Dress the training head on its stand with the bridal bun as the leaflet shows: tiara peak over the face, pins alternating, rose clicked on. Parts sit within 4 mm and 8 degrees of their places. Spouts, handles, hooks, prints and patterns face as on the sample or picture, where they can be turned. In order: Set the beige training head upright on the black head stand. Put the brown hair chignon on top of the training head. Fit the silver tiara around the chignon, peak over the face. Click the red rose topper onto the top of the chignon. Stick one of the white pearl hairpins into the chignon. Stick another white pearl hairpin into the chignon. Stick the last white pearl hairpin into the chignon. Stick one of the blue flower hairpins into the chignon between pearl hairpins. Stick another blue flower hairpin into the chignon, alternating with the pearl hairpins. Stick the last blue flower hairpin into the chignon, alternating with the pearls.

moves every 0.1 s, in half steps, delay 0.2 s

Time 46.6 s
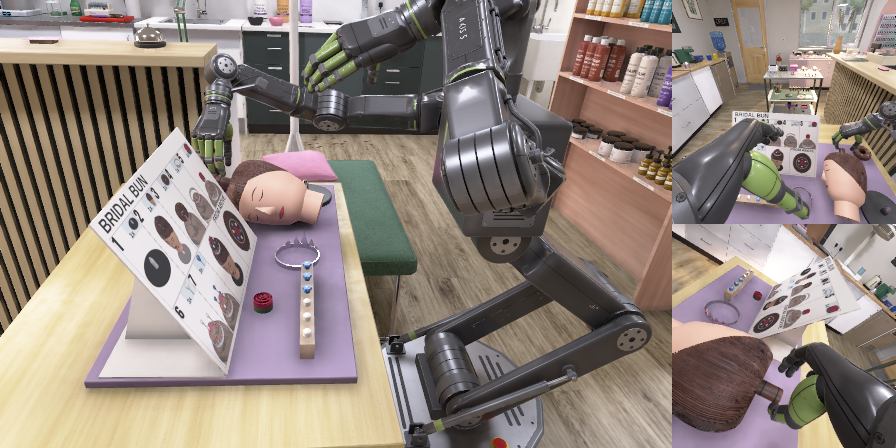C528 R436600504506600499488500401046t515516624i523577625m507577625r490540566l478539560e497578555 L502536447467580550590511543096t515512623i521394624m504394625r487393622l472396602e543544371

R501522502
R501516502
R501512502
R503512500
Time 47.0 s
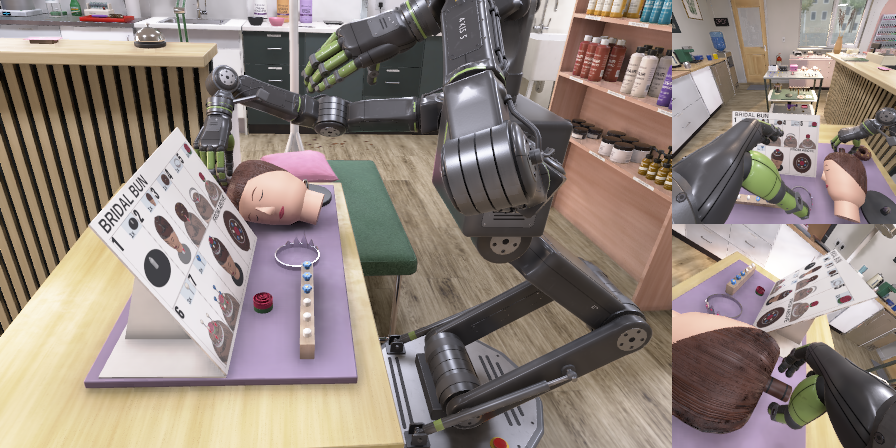C528 R436606504506600499488500401046t515516624i523577625m507577625r490540566l478539560e497582556 L502536447467580550590511543096t515512623i521394624m504394625r487393622l472396602e543544371

hold
R501500502
hold
hold
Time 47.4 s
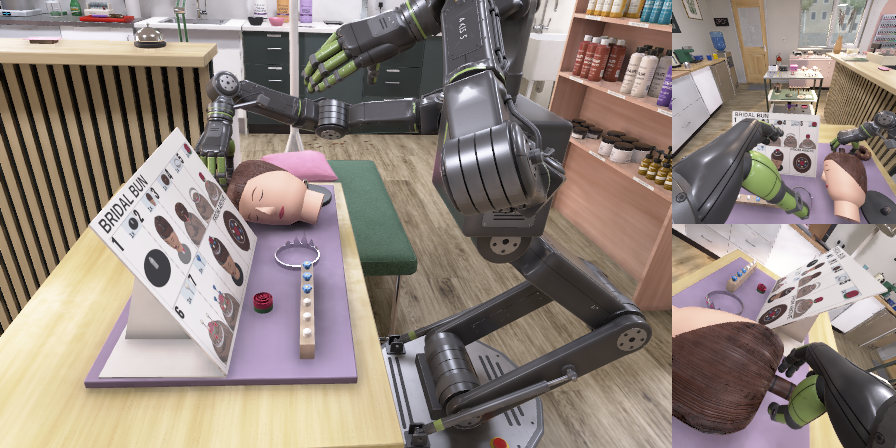C528 R436609504506600499488500401046t515516624i523577625m507577625r490540566l478539560e498584557 L502536447467580550590511543096t515512623i521394624m504394625r487393622l472396602e543544371

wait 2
Rt500506500i500496500m500495500
hold
Ri500496500m500495500
Rt500504500i500496500m500495500
Rt500503500i500496500m500495500
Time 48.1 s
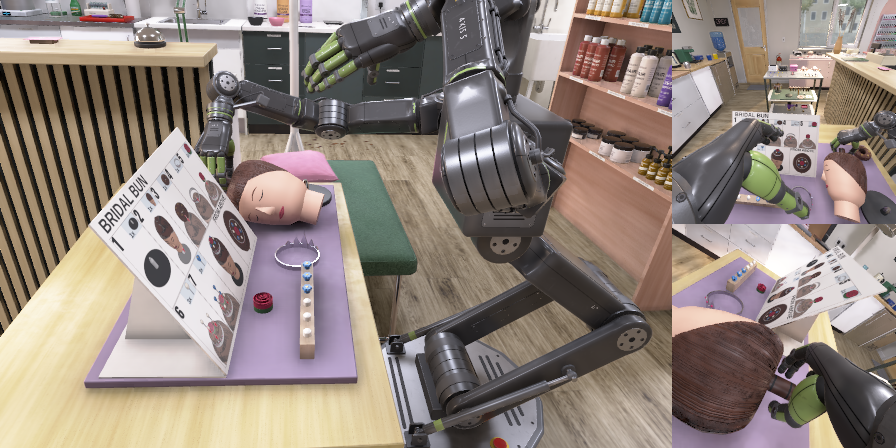C528 R436609504506600499488500401039t515520624i523574625m507574625r490540566l478539560e498584557 L502536447467580550590511543096t515512623i521394624m504394625r487393622l472396602e543544371

Rt500503500i500496500m500495500
Rt500503500i500496500m500495500
Rt500504500i500496500m500495500
Ri500496500m500495500
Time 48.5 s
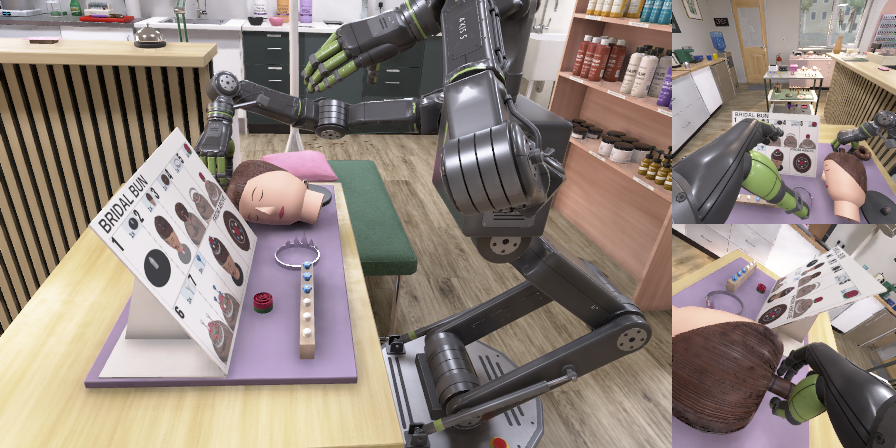C528 R436609504506600499488500401030t515524624i523570625m507568625r490540566l478539560e498584557 L502536447467580550590511543096t515512623i521394624m504394625r487393622l472396602e543544371

Rt500504500i500496500m499500500
Rt500499500i500496500m500501500
Rt501507498i500498499m500496498
Rt502522493i499490497m500488496r500500497l501500498
Rt504536485i498484494m499482492
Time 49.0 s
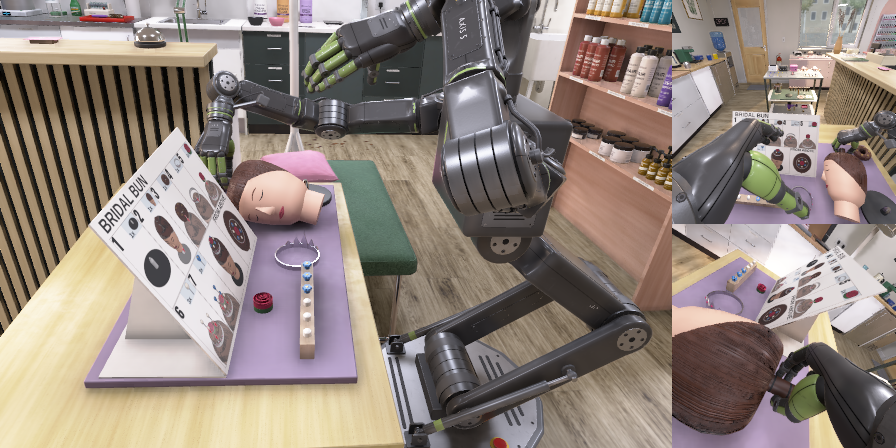C528 R436609504506600499488500401024t515526625i524565626m506566625r490540566l478539560e498584557 L502536447467580550590511543096t515512623i521394624m504394625r487393622l472396602e543544371

Rt504539482i497481493m499481491r500500497l501500497
Rr500500497l501500497
Rt505537483i497481493m499481491r500500497
Rr500500497l500500498
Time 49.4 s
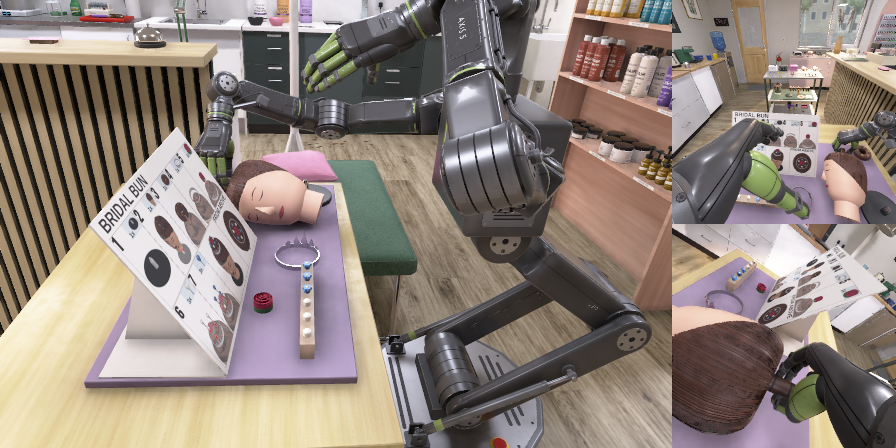C528 R436609504506600499488500401019t515529624i523564625m507563625r490540563l479539557e498584557 L501536447467580550590510543096t515512623i521394624m504394625r487393622l472396602e543544371

Rr500500497l500500498
R506496501
R506492501500500503500r500501497l500501498
R507488499499500506500
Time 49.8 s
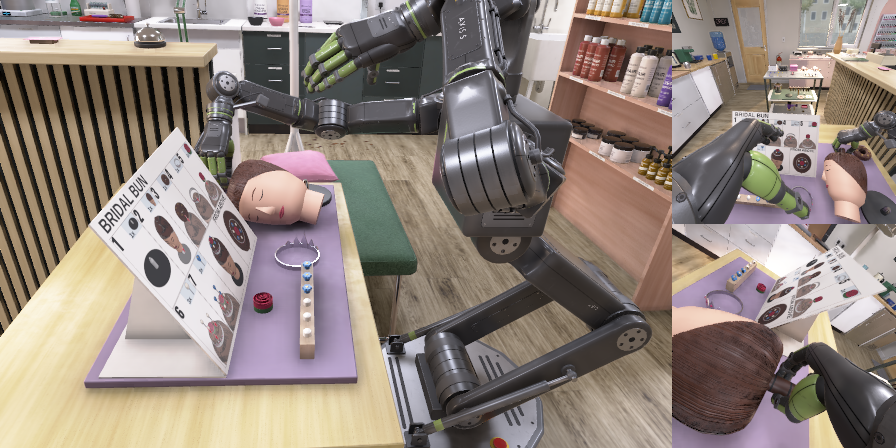C528 R436609504506600499488500401019t515529624i523564625m508563625r490540560l479540554e498584557 L502536447467580550590511543096t515512623i521394624m504394625r487393622l472396602e543544371

R508484501501500507500
R511480501502500509500m497480491r500501498l500501498
R513476500500500510500
R513474500502500512500
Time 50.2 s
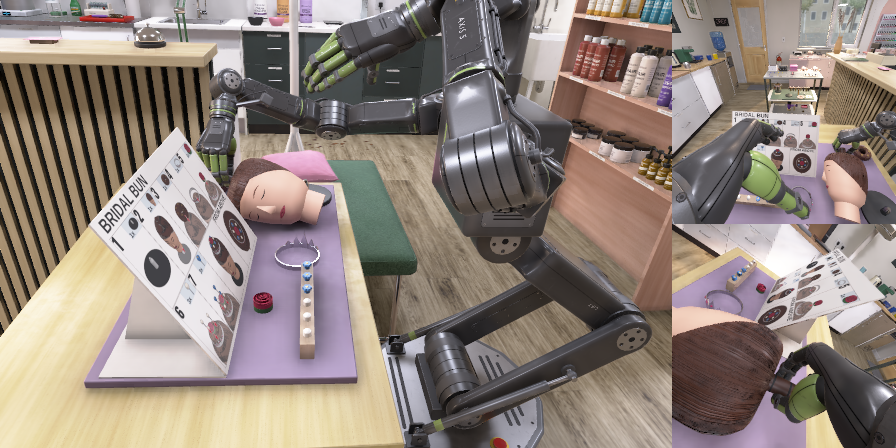C528 R437607504502600500488500401020t515529624i523564625m508563625r490541558l478541553e498585559 L501536447467580550590510543096t515512623i521394624m504394625r487393622l472396602e543544371

R513472500501500514500r499502499
R514470499501500514500
R514468499501500514500
R513464500501500517500e506492523
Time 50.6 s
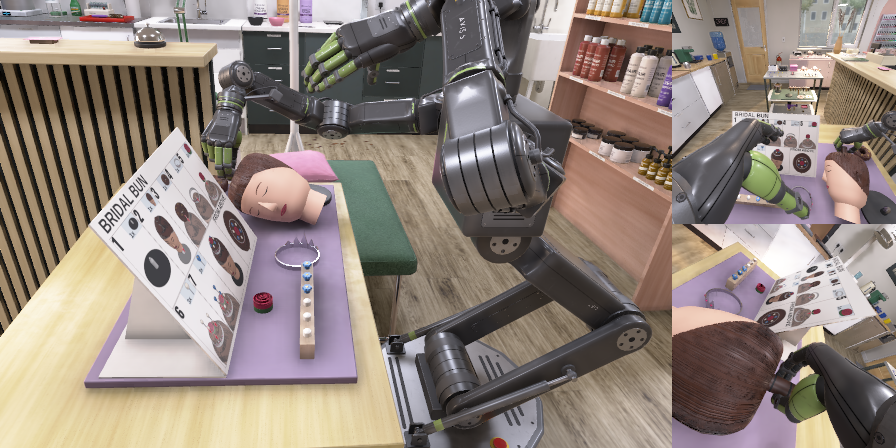C528 R439602504493600501488500401019t515529624i523564625m508563625r490542556l478541551e499586563 L502536447467580550590511543096t515512623i521394624m504394625r487393622l472396602e543544371

R511462501502500522500
R507460502502500522500
R504458502502500522500
R503458503502500522500
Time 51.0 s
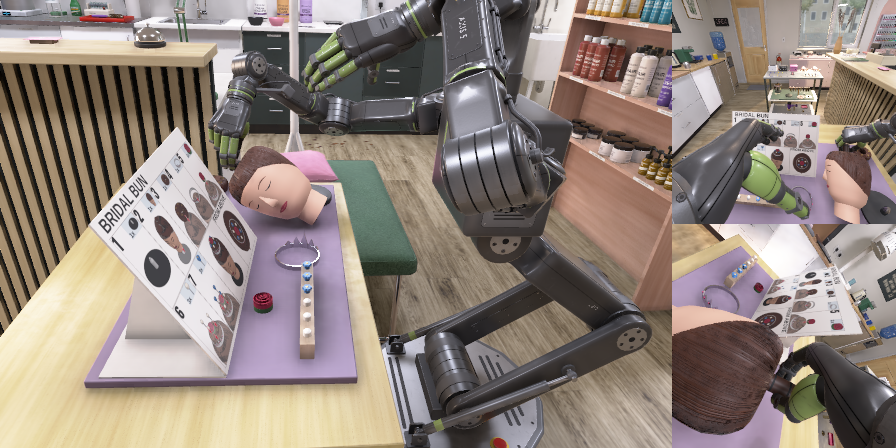C528 R441595504479598502488500401020t516529624i523564625m508563625r490543556l478541551e500585567 L502536447467580550590511543096t515512623i521394624m504394625r487393622l472396602e543544371

R504460502502500522500
R503462503503500523500
R501464504502500524500
R501466504502500524500
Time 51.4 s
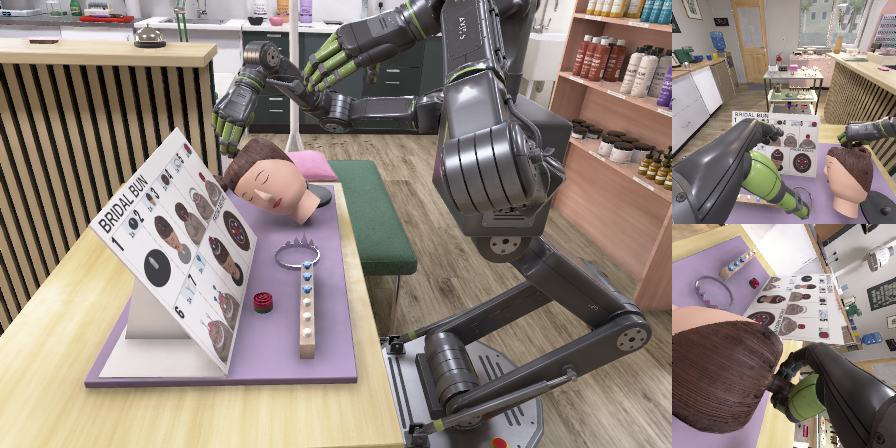C528 R441588504464593504488500401019t516529624i523564625m508563625r490543556l478541551e501583570 L502536447467580550590510543096t515512623i521394624m504394625r487393622l472396602e543544371

R503468503502500524500
R504466502503500526500
R507468502504500527500
R510472502503500529500
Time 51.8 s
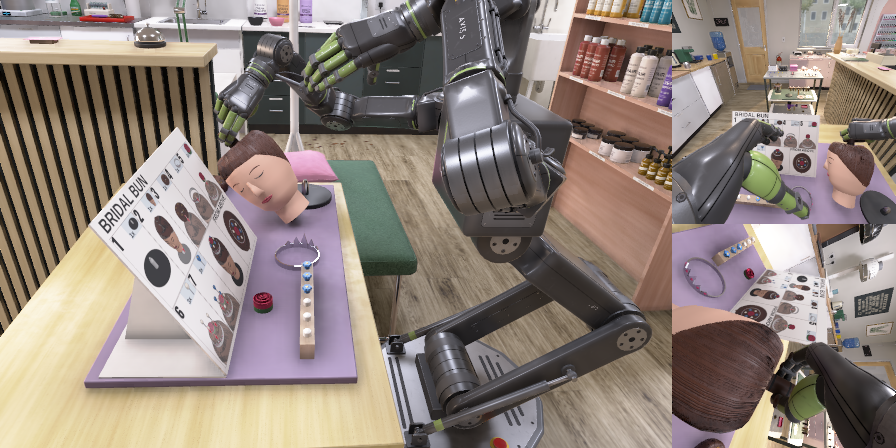C528 R440581505447585506488499401019t516529624i523564625m508563625r490543556l478541551e502582573 L502536447467580550590511543096t515512623i521394624m504394625r487393622l472396602e543544371

R514476501502500527500
R518478500503498526500
R520480499503496526500
R523484499502496522500
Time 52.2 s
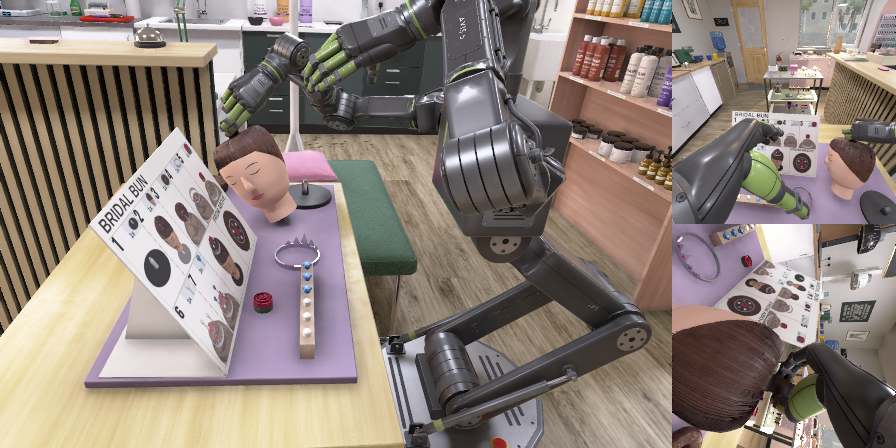C528 R442575505431572507489499401019t516529624i523564625m508563625r490543556l478541551e504583577 L502536447467580550590511543096t515512623i521394624m504394625r487393622l472396602e543544371

R524486498501496520500
R524488498501496517500
R526492497501494514500
R527494498501494514500
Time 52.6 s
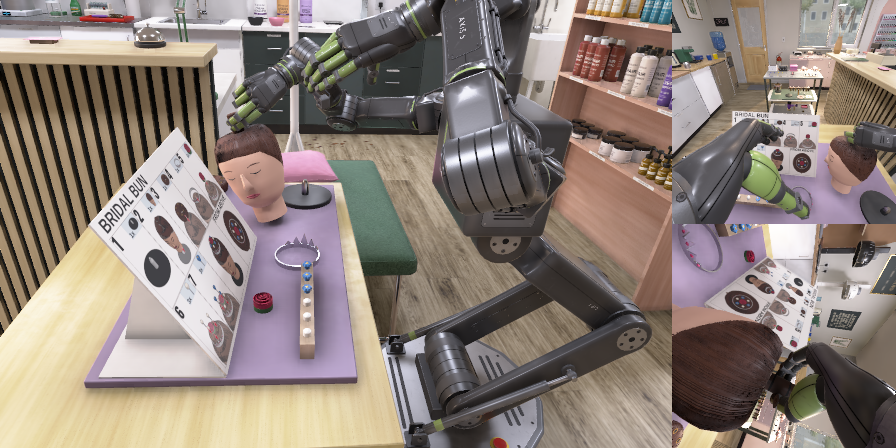C528 R446573505420559506492499400019t517529624i523564625m508563625r490543556l478541551e506585581 L502536447467580550590511543096t515512623i521394624m504394625r487393622l472396602e543544371

R526494500500494513500
R526494500500494513500t502537483i498482494m497480490
R526494500500496513500
R526494500499494511500
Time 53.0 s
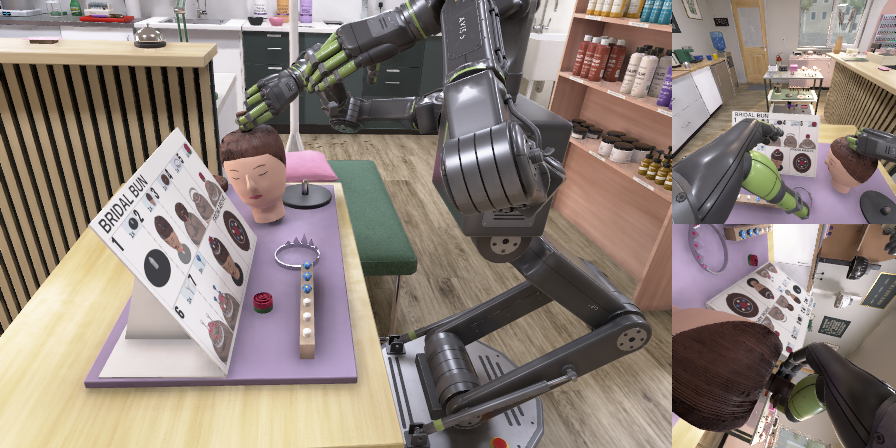C528 R451572504414551503496499400019t517529624i523564625m508563625r490543556l478541551e509588584 L502536447467580550590511543096t515512623i521394624m504394625r487393622l472396602e543544371

R526494500500494510500i497481493m501482491
R524496501500494510500
R526496500500494510500
R525496503500494510500t500535484
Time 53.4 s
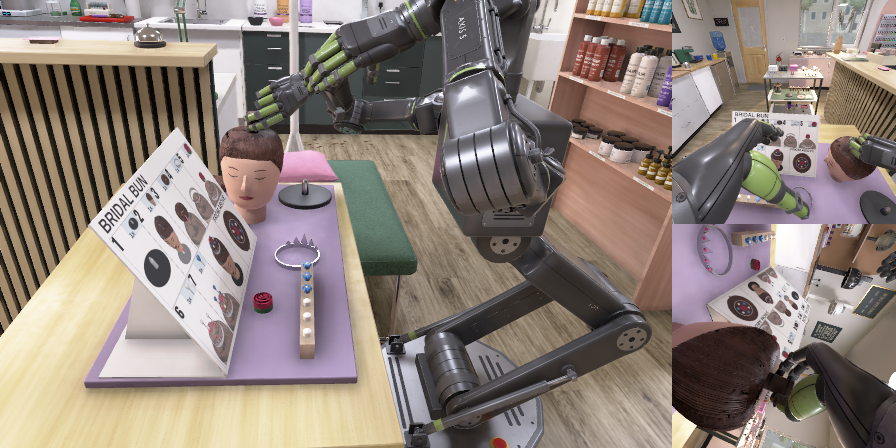C528 R456572504410543500500500400018t517530624i525565626m503561625r490543556l478541551e511590588 L501536447467580550590510543096t515512623i521394624m504394625r487393622l472396602e543544371

R524496504499494511500
R524498504499492511500
R524498504498492510500
R521500504499494508500
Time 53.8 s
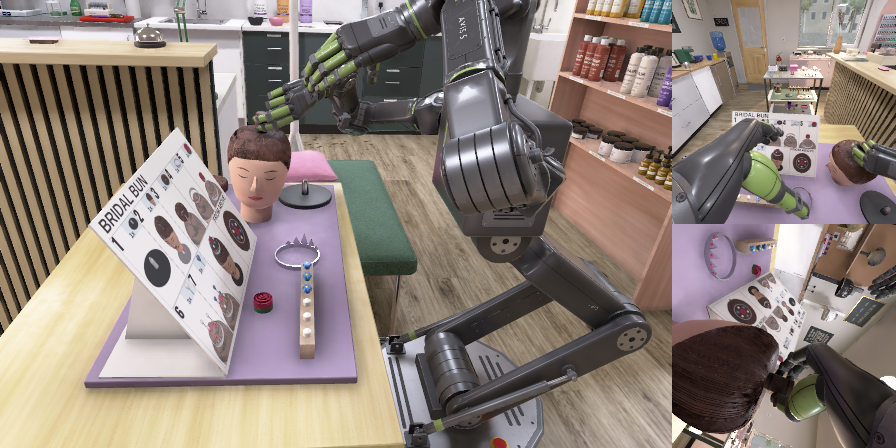C528 R460572504407536495505500400018t517530624i525565625m504561625r490543556l478541551e514592591 L502536447467580550590511543096t515512623i521394624m504394625r487393622l472396602e543544371

R519500505499494508500
R518500503499494508500
R515502503501494507500
R513502503501496504500
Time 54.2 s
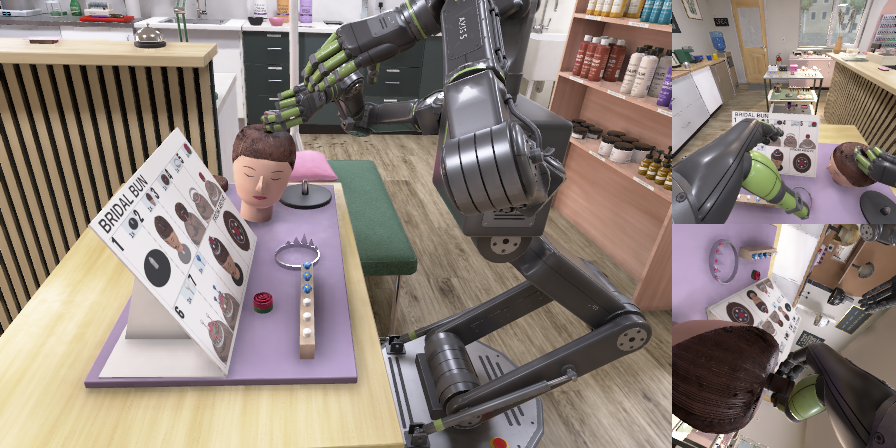C528 R464572505405530490510499401018t516530624i525565625m504561625r490543556l478541551e518594595 L502536447467580550590511543096t515512623i521394624m504394625r487393622l472396602e543544371

R511502504500496503500
R507500502500498503500
R504500502t500535484i497480492
hold
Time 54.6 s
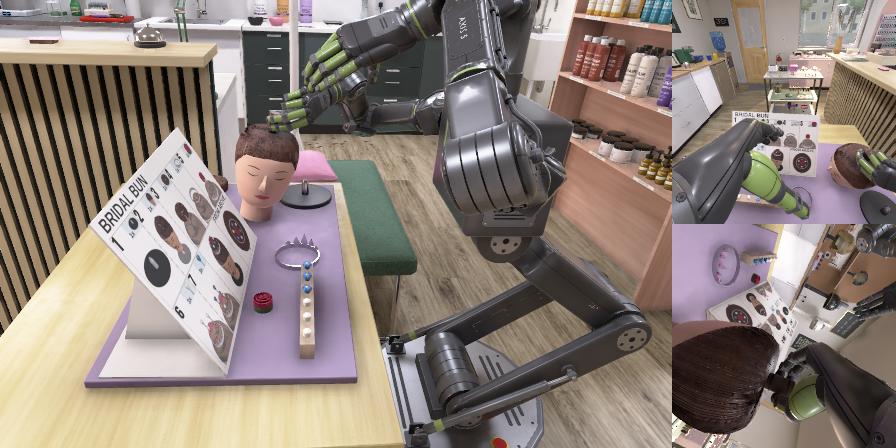C528 R467572505404526487514499401018t516530624i524565625m504561625r490543556l478541551e521595598 L502536447467580550590511543096t515512623i521394624m504394625r487393622l472396602e543544371

hold
R496500498502500499500
R490500498502500496500
R487500497502500493500
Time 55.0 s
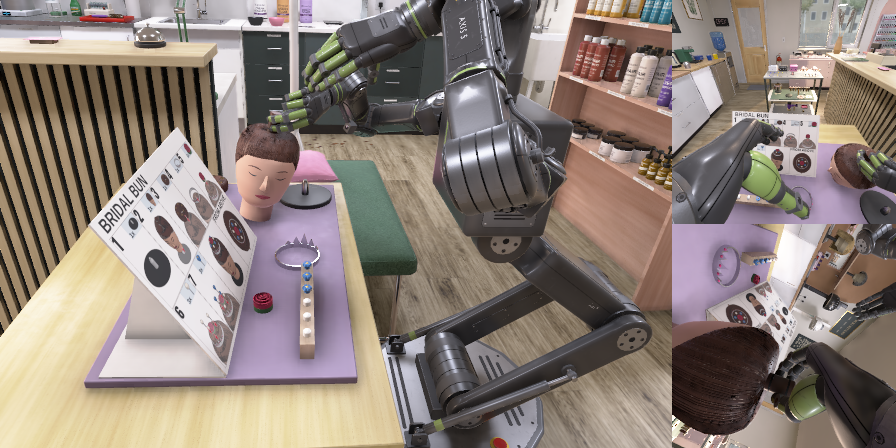C528 R467572505404526487514499401017t516530624i525564625m504561625r490543556l478541551e522595598 L502536447467580550590511543096t515512623i521394624m504394625r487393622l472396602e543544371

R485500497504500492500
R480500498502500490500
R479500496502500490500
R478500495504500489500
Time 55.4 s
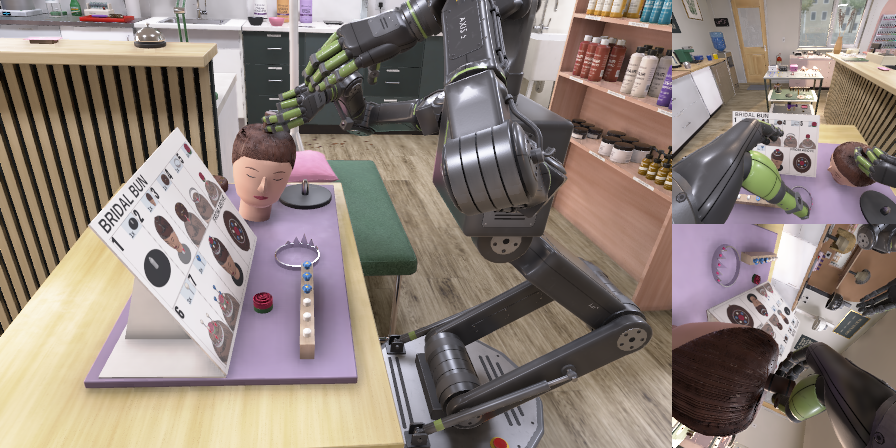C528 R464572504406531487514500401017t515530624i525564625m504561625r490543556l478541551e520594596 L502536447467580550590511543096t515512623i521394624m504394625r487393622l472396602e543544371

R481500495504500489500
R481498495504500489500
R482494497504500492500
R487486497503500495500
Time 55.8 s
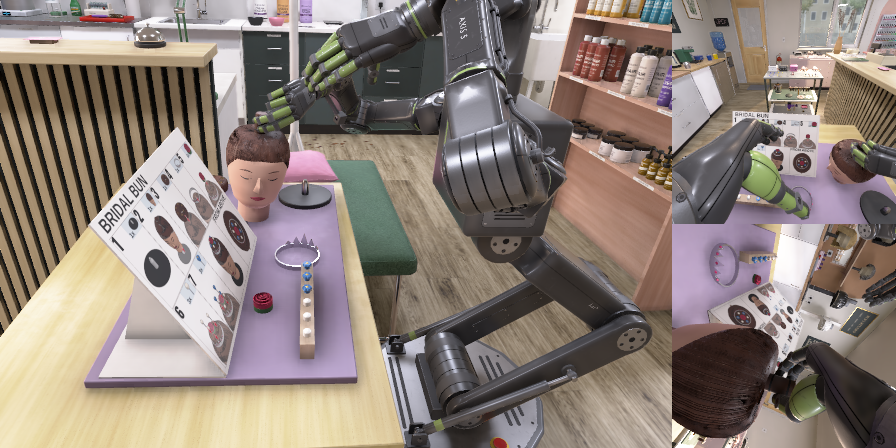C528 R459572503409538487514500401017t514530624i525564625m504561625r490543556l478541551e516591593 L502536447467580550590511543096t515512623i521394624m504394625r487393622l472396602e543544371

R496478498
R502474499500500500500
R504476502
hold
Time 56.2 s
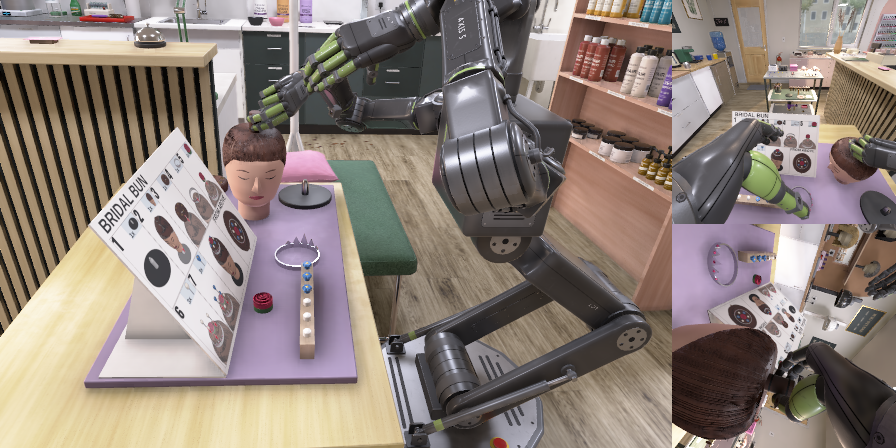C528 R456570502410543488514501401017t515530624i526564625m505561625r490543556l478541551e513589591 L501536447467580550590510543096t515512623i521394624m504394625r487393622l472396602e543544371

hold
hold
R503494500
hold
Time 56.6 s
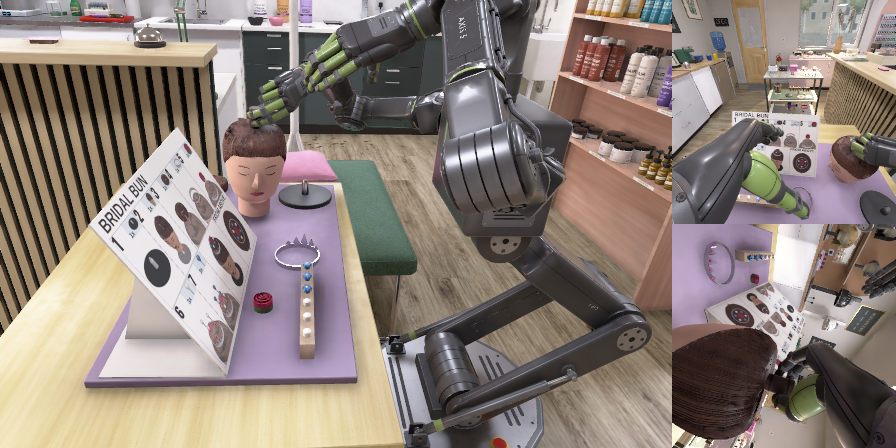C528 R456569503410543488514501401017t515530624i526564625m505561625r490543556l478541551e513587590 L502536447467580550590511543096t515512623i521394624m504394625r487393622l472396602e543544371

R503492500i495480492m501482490
hold
hold
R504494499m497484492
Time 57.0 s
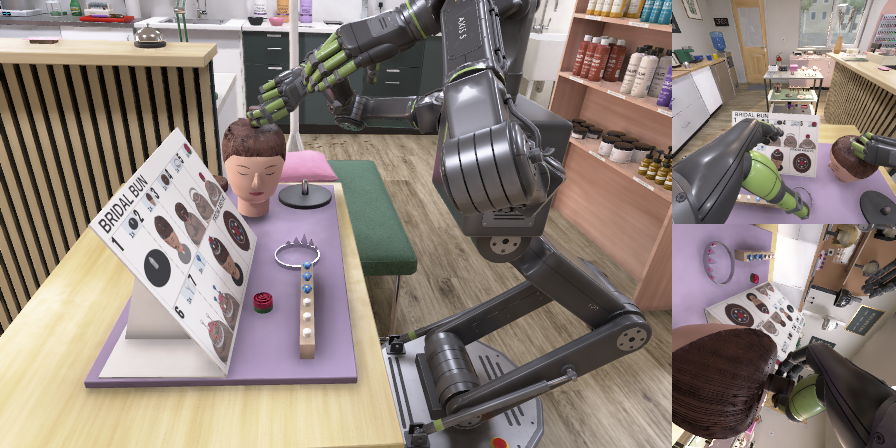C528 R456568503410543488514501401017t515530624i525564625m507561625r490543556l478541551e513587590 L501536447467580550590511543096t515512623i521394624m504394625r487393622l472396602e543544371

R503504497t505522489i499491497m497489496
R500504500
Rt501491506i502506504m500502504r500497510l501498509
Rt500491506i501504503m502503504
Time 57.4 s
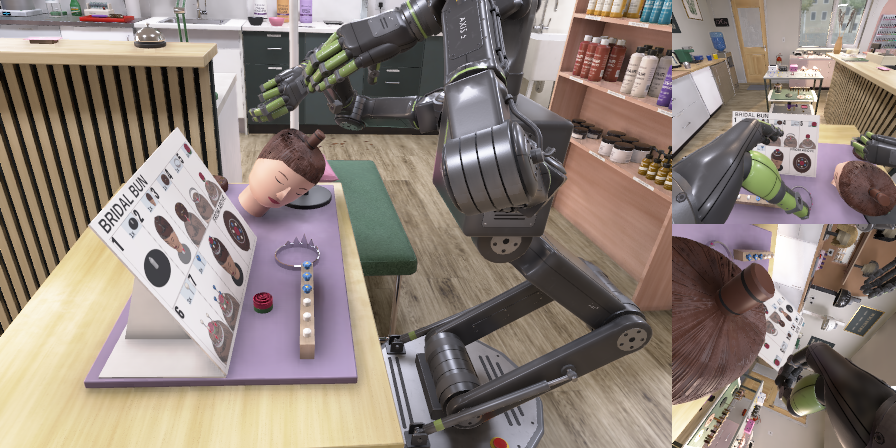C528 R457568502410542488514501401000t514548618i523553622m505552621r490543556l478541551e512587590 L502536447467580550590511543096t515512623i521394624m504394625r487393622l472396602e543544371

Rt500492505i500501502m502502503
Rt499499502i500497501m501498501r500500503
Ri500496500
Ri500495500
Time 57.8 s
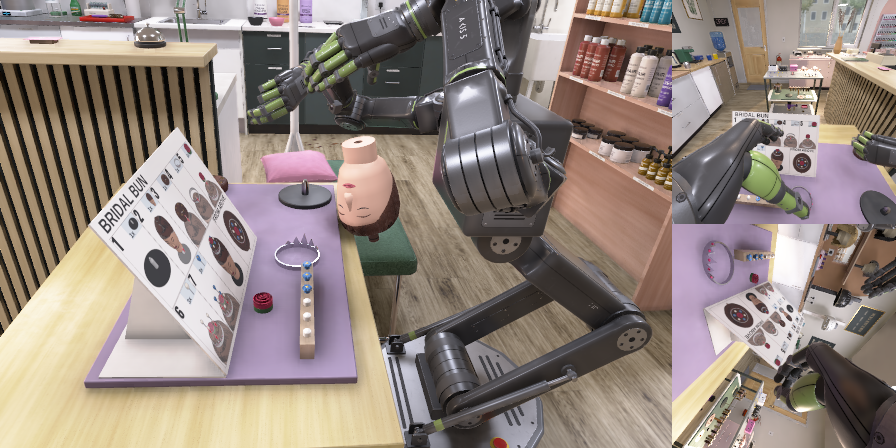C528 R456568502410542488514501401000t515541624i524557625m506553625r490540565l479539560e512587590 L502536447467580550590511543096t515512623i521394624m504394625r487393622l472396602e543544371

Rt501507497i499496498m500497498l500500499
Rt502522490i497490495m499489494r500500498l500500497
Rt503525488i497489495m499488493r500500497l501500497
Rt501515495i499494498m499492497
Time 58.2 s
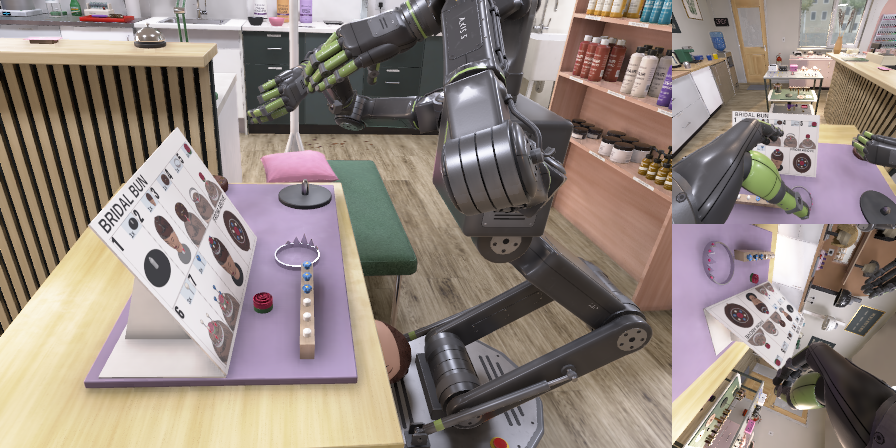C528 R456568502410542488514501401000t515543624i524552625m506551625r490540566l478539560e513587590 L502536447467580550590511543096t515512623i521394624m504394625r487393622l472396602e543544371

Rt500505499i500498500m499497499r500500497l501501497
Rt500500499i500501500m498500500r500500497
Ri499500500
Ri500499500r500501498l500500498
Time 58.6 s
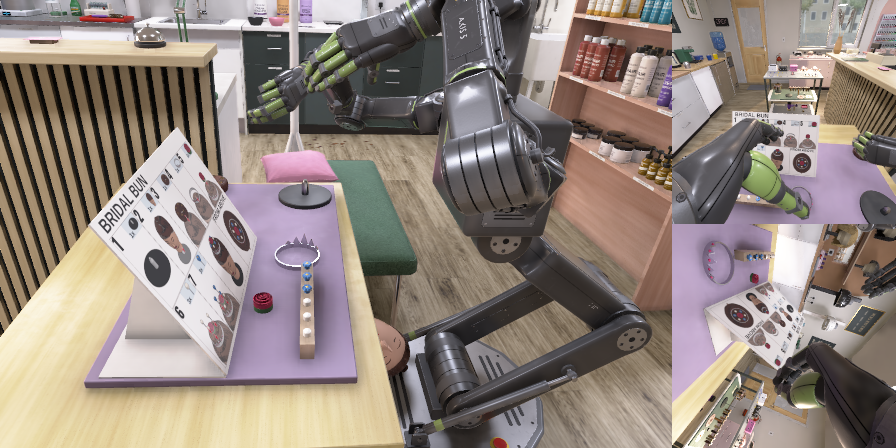C528 R456568502410542488514501401000t516545624i524553625m506550625r490540562l479540556e512587590 L502536447467580550590511543096t515512623i521394624m504394625r487393622l472396602e543544371

R501498502499500498500t500499500i500502500m500502500l500500499
R497496503496500498500t499485502i502513501m500515502r500500502l500500501
R492494506491502495500t499471502i502525501m500529502r500500502l500499504
R488490510487502490500t499468500i501528500m500531500
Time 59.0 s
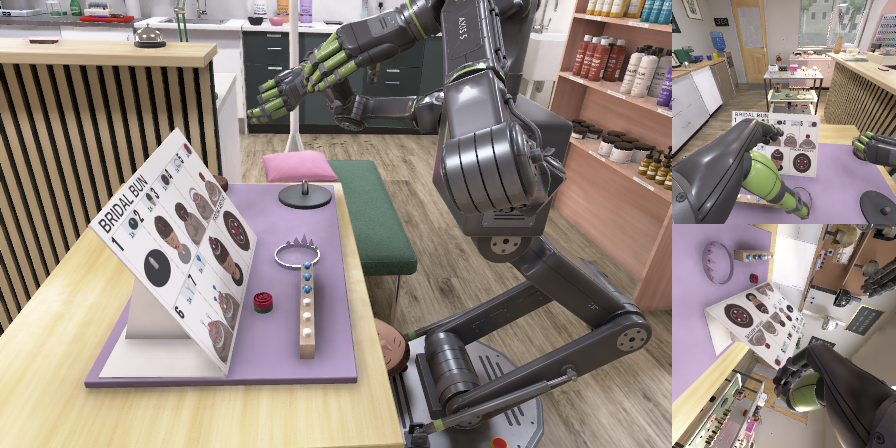C528 R456568502411543488514501401000t516543623i524554625m506552625r490541560l479540554e512587590 L502536447467580550590511543096t515512623i521394624m504394625r487393622l472396602e543544371

R486488514484502487500t500477499i499520499m500521499r500500502l500500503
R484490515480504485500t500489499i498509499r500500502l500500502
R484490518480506485500r500500502
R485490523480506485500r500500502
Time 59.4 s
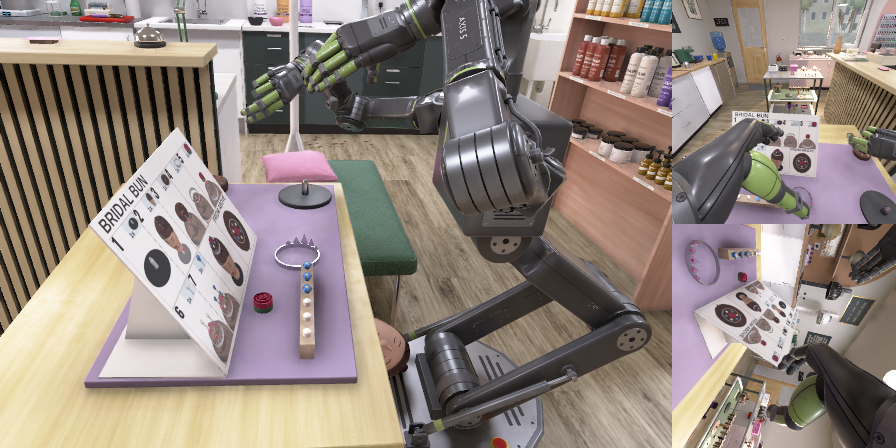C528 R453567505414549485512489401057t515511624i525583626m506584626r490540563l478540558e513588591 L502536447467580550590511543096t515512623i521394624m504394625r487393622l472396602e543544371

R486492524479506486500r500500502
R489494524479506486500l501500501
R490494526479506486500
R490494529480506488500
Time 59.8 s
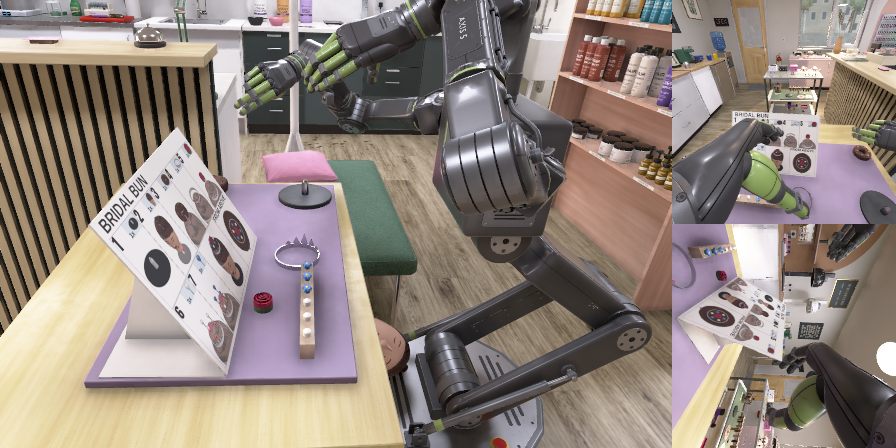C528 R450566509419555480505473404060t515509624i524584625m506585626r490540565l478539559e515590592 L502536447467580550590511543096t515512623i521394624m504394625r487393622l472396602e543544371

R491496533480506488500
R494498533479508486500
R493498536479508486500
R496500539480508488500
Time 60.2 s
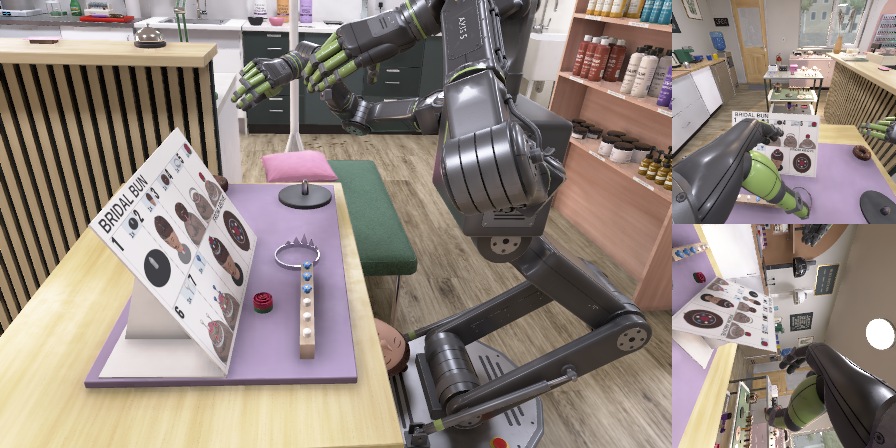C528 R448565515424560475497458409060t515509624i524584625m506585626r490540566l479539560e518592595 L502536447467580550590511543096t515512623i521394624m504394625r487393622l472396602e543544371

R497502541480508488500
R500504544480508488500
R500506547478508489500
R502508550478508489500
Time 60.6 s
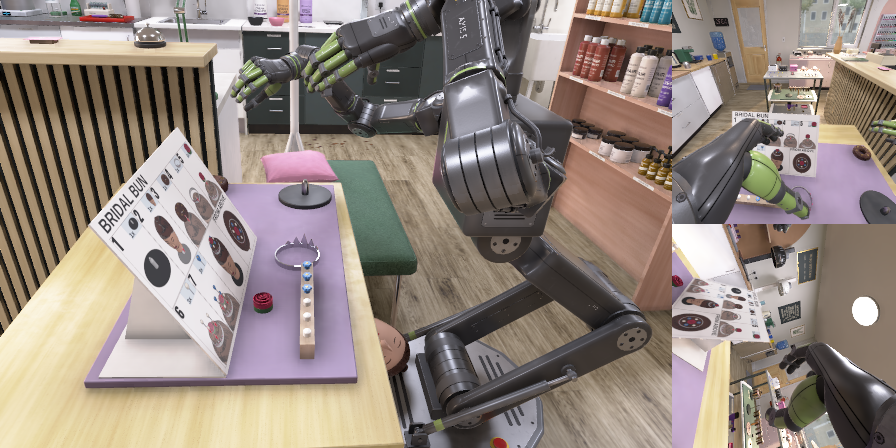C528 R447566524428563469487445418060t515509624i524584625m506585626r490540566l479539560e523595599 L502536447467580550590511543096t515512623i521394624m504394625r487393622l472396602e543544371

R505510553478506489500e542508530
R506512557478506489500
R508514561481508490500
R512516562481506490500
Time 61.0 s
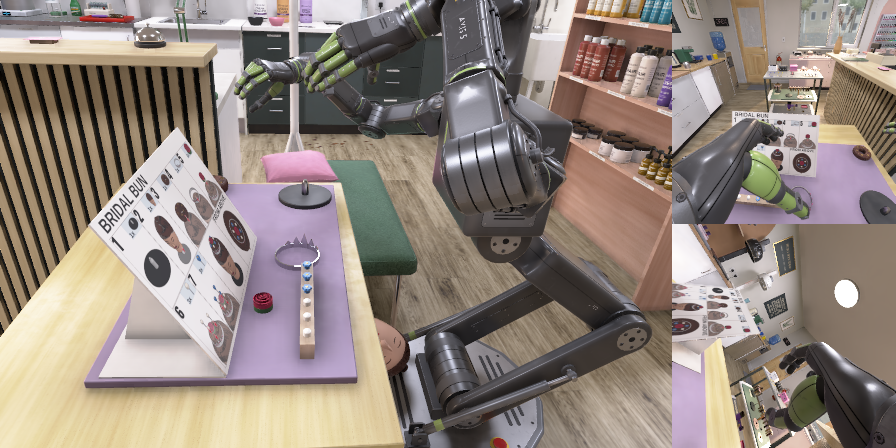C528 R447568535432563463478433429060t515509624i524584625m506585626r490540566l479539560e531598605 L502536447467580550590511543096t515512623i521394624m504394625r487393622l472396602e543545371

R514518561483506488500
R515522560486504489500
R518522560487504490500
R520524559490504490500
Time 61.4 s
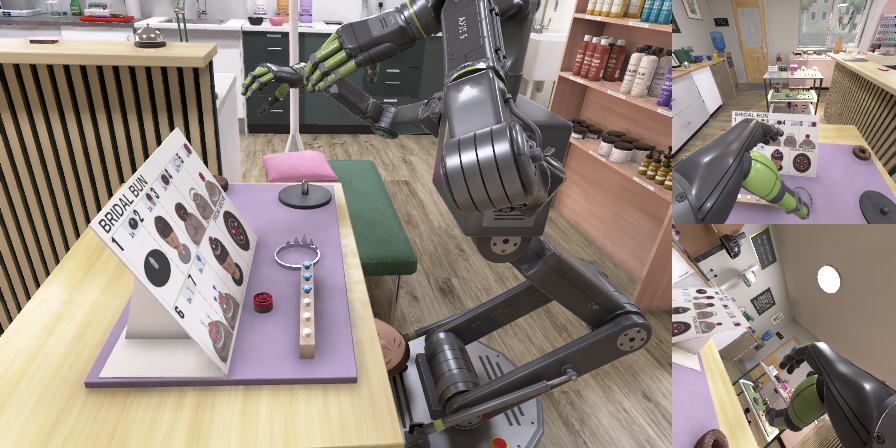C528 R449572548435563457469427440060t515509624i524584625m506585626r490540566l479539560e542599611 L502536447467580550590511543096t515512623i521394624m504394625r487393622l472396602e543545371

R520526556491502489500
R523528553493502488500
R525528552494500487500
R526528551494500487500
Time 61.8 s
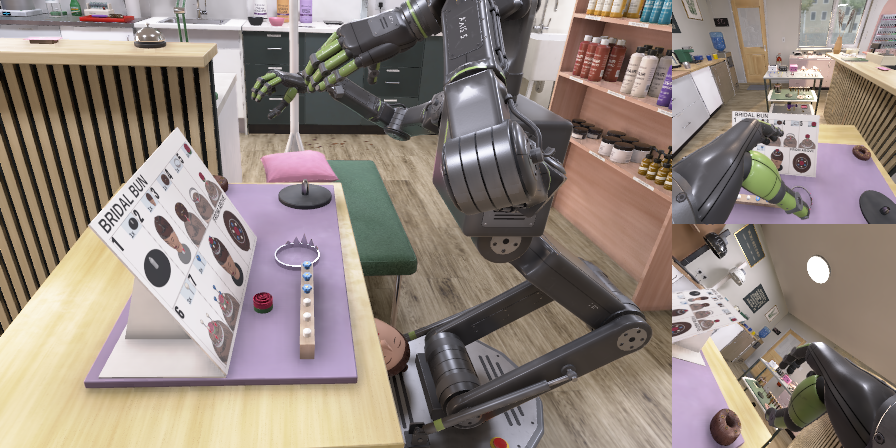C528 R454578561439564453462424447060t515509624i524584625m506585626r490540566l479539560e552602614 L502536447467580550590511543096t515512623i521394624m504394625r487393622l472396602e543545371

R526530548496500485500
R528532547496500483500
R530532546498500481500
R531534542500500482500
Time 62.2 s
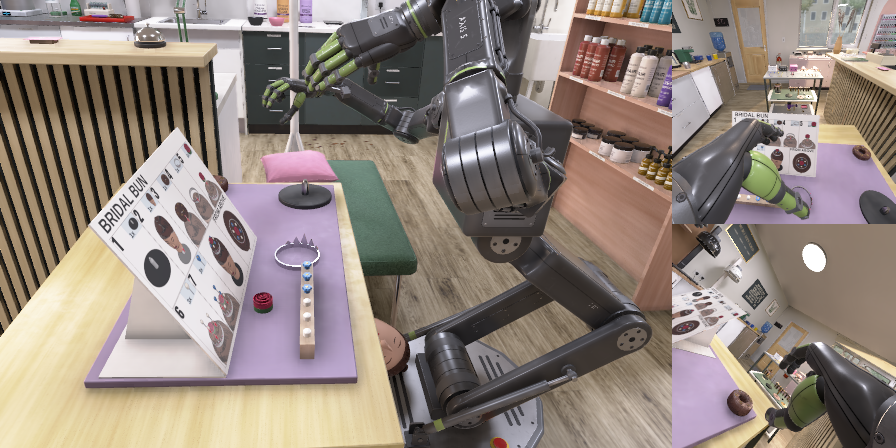C528 R460585573446568451454427450060t515509624i524584625m506585626r490540566l479539560e560604615 L502536447467580550590511543096t515512623i521394624m504394625r487393622l472396602e543545371

R533536540502500480500
R533536537502500477500
R535536533504500476500e528486508
R535538531504500476500
